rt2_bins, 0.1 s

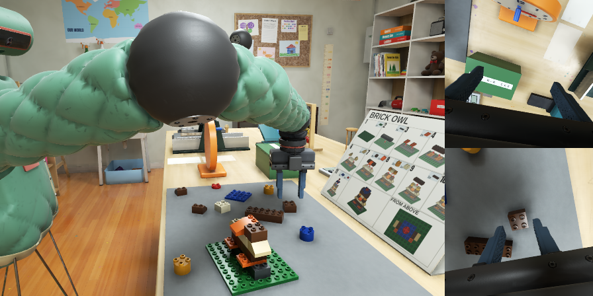R 818 -198 58, 0 0 -100, 96 -27 0, 45. L 824 252 294, 0 0 -100, 0 100 0, 110. Camera 446 -894 358, 25 94 -22, 97 -26 -1

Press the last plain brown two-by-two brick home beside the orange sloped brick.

0 128 128 122 128 128 130 150 128 128 128 128 128 128 0
